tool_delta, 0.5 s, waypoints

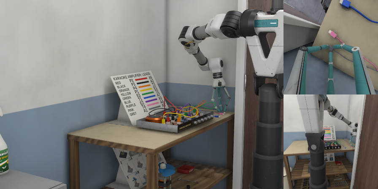R 502 485 2595, 12 99 -8, -81 15 56, 22, tips 0 -18 199, 15 8 199, -15 9 199. Base. Camera 1345, 0 15 99, 100 0 0

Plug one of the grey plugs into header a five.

R500501505500500500499t500499500i499499500m502499500 B500500500
